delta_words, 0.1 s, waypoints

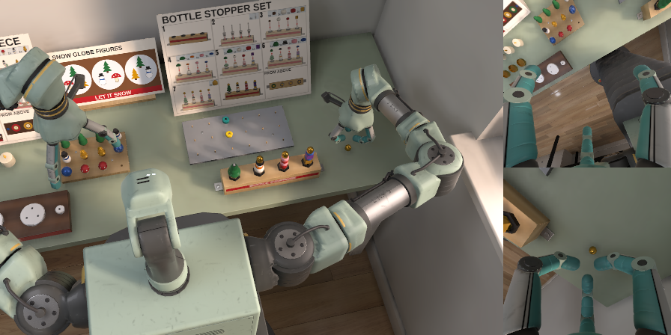R 305 1237 764, 0 100 -1, 88 1 47, 24, tips 0 -20 132, 17 10 132, -17 10 132. L -332 940 540, 0 100 0, 98 0 22, 142, tips 0 82 147, 71 -41 147, -71 -41 147. Base. Camera 1315, 3 88 47, 100 -3 0

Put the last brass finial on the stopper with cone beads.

R right 14 down 41 away 5 tipaway 0 close 1t500500500i500500500m500500500 L right 0 B500500500
